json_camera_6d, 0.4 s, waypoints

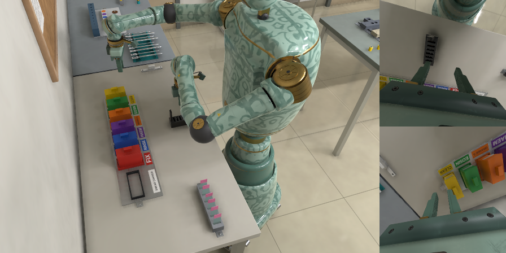R -317 -271 1476, 0 70 71, 4 71 -70, 24. L -27 -78 1351, -1 71 70, 29 67 -68, 60. Base. Camera 1039, 0 -70 -71
{"right": {"position": [-0.317, -0.271, 1.476], "rotation": [0.999, -0.026, 0.025, 0.036, 0.710, -0.703], "gripper": 0.024}, "left": {"position": [-0.027, -0.078, 1.351], "rotation": [0.958, -0.199, 0.209, 0.288, 0.673, -0.681], "gripper": 0.060}, "base": [0.000, 0.000, 0.000]}

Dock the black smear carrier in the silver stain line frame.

{"right": {"position": [-0.317, -0.271, 1.476], "rotation": [0.999, -0.025, 0.025, 0.036, 0.710, -0.703], "gripper": 0.024}, "left": {"position": [-0.037, -0.101, 1.401], "rotation": [0.957, -0.200, 0.210, 0.290, 0.682, -0.672], "gripper": 0.060}, "base": [0.000, 0.000, 0.000]}
